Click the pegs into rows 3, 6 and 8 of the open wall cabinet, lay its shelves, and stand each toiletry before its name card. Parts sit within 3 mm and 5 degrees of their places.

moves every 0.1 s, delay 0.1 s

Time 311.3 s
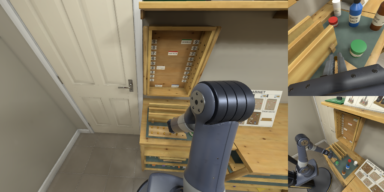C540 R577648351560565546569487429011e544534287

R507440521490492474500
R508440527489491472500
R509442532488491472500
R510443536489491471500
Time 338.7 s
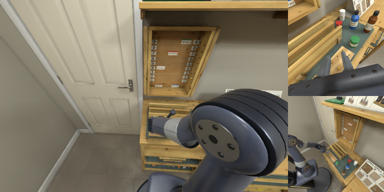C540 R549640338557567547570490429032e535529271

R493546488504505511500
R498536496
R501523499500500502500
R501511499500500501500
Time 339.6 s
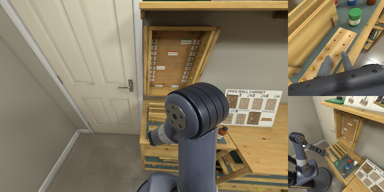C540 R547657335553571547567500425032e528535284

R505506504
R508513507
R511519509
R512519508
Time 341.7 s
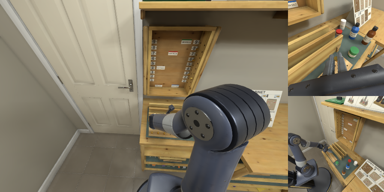C540 R559627351573551546568457440011e535530276

R525447535490492473500
R526448537491491473500
R526449537491491474500
R525449537490491474500
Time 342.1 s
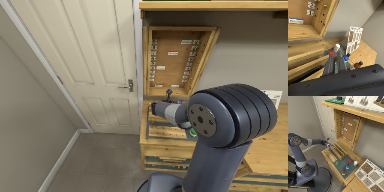C540 R570605366582528550551426457011e538531277

R524449538490491473500
R524449538490491473500
R523451538491491474500
R522452539491491475500
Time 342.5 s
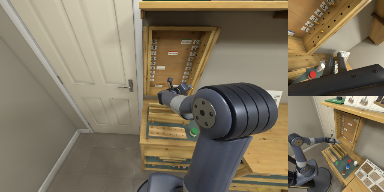C540 R580583383581504558523406475011e542532281

R520459540492492479500
R518468542494494484500
R515478542496496490500
R512487540498497495500
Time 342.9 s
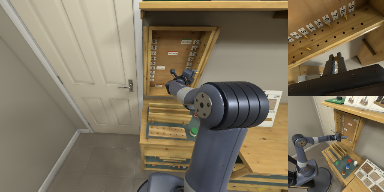C540 R588569401576491565501401486011e545535288

R509493531
R506497520500499499500
R503499510
hold
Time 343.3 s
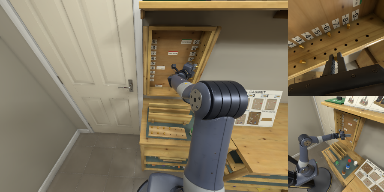C540 R590567411575490566499401486011e546539295

hold
hold
R501498508500499500500
R502497516
R503497518500499500500
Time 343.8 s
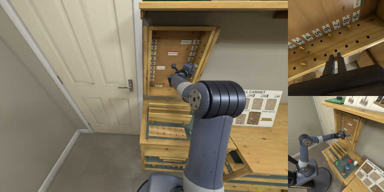C540 R591566414574490566499401486011e547540298

R504496516
R504497510
R505498505
R509498501
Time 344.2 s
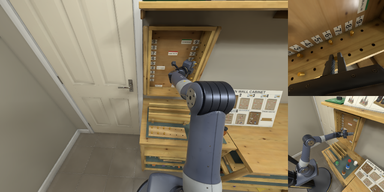C540 R592566420574490567500401486011e547543301

R513499498
R513499497
R514499497
R512499498
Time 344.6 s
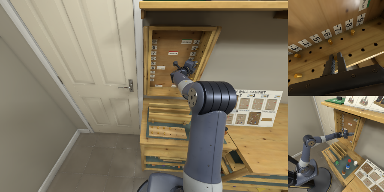C540 R596565420573490568499401486011e549543301

hold
R503499498
R500499498
hold
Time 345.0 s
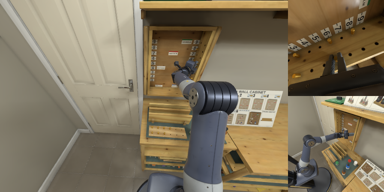C540 R596565420573490568499401486011e549543301

R501499498
hold
hold
R501499498500500500521
hold
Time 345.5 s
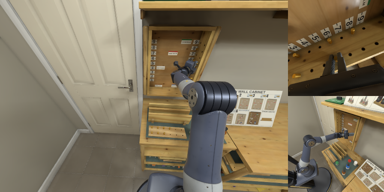C540 R596565420573490567499401486011e549543301

hold
hold
hold
hold
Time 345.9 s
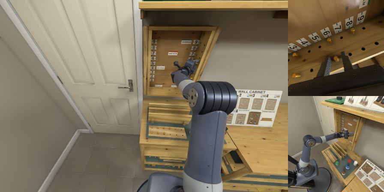C540 R596565420573490567499401486032e549543301

R497499495
R491500490
R483501480
R477503467
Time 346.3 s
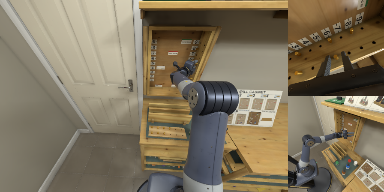C540 R592566416573490567499401486032e547541298

R476506454502501503500
R478514445504503508500
R480525445506505515500
R479535449508508521500
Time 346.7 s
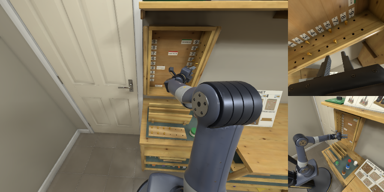C540 R582572395576495564510402481032e543533284

R478543454509509526500
R478546461510510527500
R479546465510510528500
R479546467510510528500
